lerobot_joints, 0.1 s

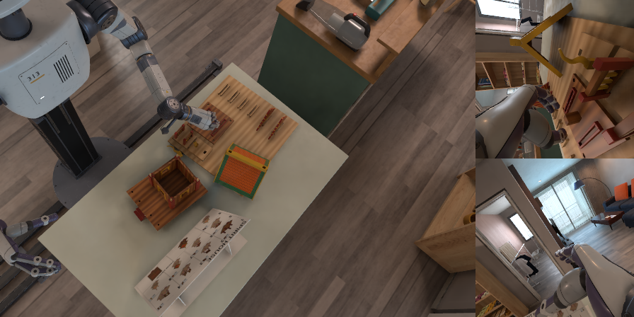R joints -2 67 26 135 -125 47 -79, 507 -299 619, 60 74 -30, 80 -58 14, 96, tips 15 -12 123, 21 106 124, 4 106 125, -13 107 122, -28 104 102. L joints -15 28 -17 102 -36 -66 28, 395 413 77, -5 72 -70, -100 -6 0, 38, tips 15 -20 124, 24 -73 125, 6 -73 125, -10 -40 66, -22 -39 60. Torso joints 904. Base. Camera 838 -230 1581, -15 36 -92, 76 64 13
{"right_j1.pos": -2.4, "right_j2.pos": 66.8, "right_j3.pos": 25.9, "right_j4.pos": 134.9, "right_j5.pos": -125.2, "right_j6.pos": 47.4, "right_j7.pos": -79.0, "right_grip.pos": 100, "right_thumb_x.pos": 14.9, "right_thumb_y.pos": -12.0, "right_thumb_z.pos": 123.1, "right_index_x.pos": 21.1, "right_index_y.pos": 105.6, "right_index_z.pos": 124.2, "right_middle_x.pos": 3.9, "right_middle_y.pos": 106.3, "right_middle_z.pos": 125.3, "right_ring_x.pos": -12.5, "right_ring_y.pos": 106.7, "right_ring_z.pos": 121.6, "right_little_x.pos": -28.1, "right_little_y.pos": 104.4, "right_little_z.pos": 102.2, "left_j1.pos": -15.3, "left_j2.pos": 28.5, "left_j3.pos": -17.3, "left_j4.pos": 101.8, "left_j5.pos": -36.3, "left_j6.pos": -65.7, "left_j7.pos": 28.4, "left_grip.pos": 40, "left_thumb_x.pos": 15.0, "left_thumb_y.pos": -20.2, "left_thumb_z.pos": 124.4, "left_index_x.pos": 23.6, "left_index_y.pos": -73.4, "left_index_z.pos": 125.2, "left_middle_x.pos": 5.9, "left_middle_y.pos": -73.3, "left_middle_z.pos": 125.0, "left_ring_x.pos": -9.7, "left_ring_y.pos": -40.2, "left_ring_z.pos": 66.0, "left_little_x.pos": -21.5, "left_little_y.pos": -39.4, "left_little_z.pos": 59.9, "t1.pos": 903.9, "forward.pos": 0.0, "left.pos": 0.0, "turn_left.pos": 0.0}

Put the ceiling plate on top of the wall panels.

{"right_j1.pos": -2.3, "right_j2.pos": 66.8, "right_j3.pos": 25.8, "right_j4.pos": 134.9, "right_j5.pos": -125.2, "right_j6.pos": 47.4, "right_j7.pos": -78.9, "right_grip.pos": 100, "right_thumb_x.pos": 14.9, "right_thumb_y.pos": -12.0, "right_thumb_z.pos": 123.1, "right_index_x.pos": 21.1, "right_index_y.pos": 105.6, "right_index_z.pos": 124.3, "right_middle_x.pos": 3.9, "right_middle_y.pos": 106.3, "right_middle_z.pos": 125.3, "right_ring_x.pos": -12.6, "right_ring_y.pos": 106.7, "right_ring_z.pos": 121.6, "right_little_x.pos": -28.1, "right_little_y.pos": 104.3, "right_little_z.pos": 102.2, "left_j1.pos": -14.9, "left_j2.pos": 27.9, "left_j3.pos": -17.3, "left_j4.pos": 99.2, "left_j5.pos": -37.7, "left_j6.pos": -64.1, "left_j7.pos": 30.2, "left_grip.pos": 39, "left_thumb_x.pos": 15.0, "left_thumb_y.pos": -20.3, "left_thumb_z.pos": 124.4, "left_index_x.pos": 23.4, "left_index_y.pos": -73.7, "left_index_z.pos": 125.4, "left_middle_x.pos": 6.1, "left_middle_y.pos": -72.5, "left_middle_z.pos": 125.1, "left_ring_x.pos": -9.8, "left_ring_y.pos": -39.5, "left_ring_z.pos": 66.1, "left_little_x.pos": -21.3, "left_little_y.pos": -39.6, "left_little_z.pos": 60.1, "t1.pos": 903.9, "forward.pos": 0.0, "left.pos": 0.2, "turn_left.pos": 0.0}
